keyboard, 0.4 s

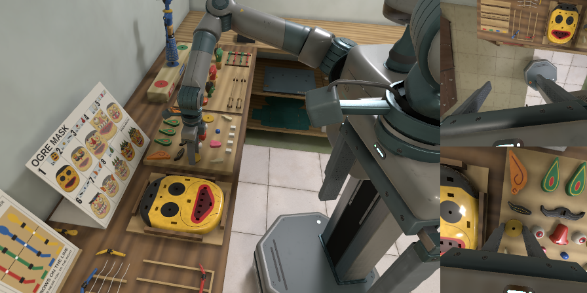R -84 781 782, 0 100 0, 15 0 99, 51. L 168 327 188, 0 100 0, -11 0 99, 128. Base. Camera 795, 1 68 73, 100 -2 0

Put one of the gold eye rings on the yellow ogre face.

R> a6 r25 s21 x10
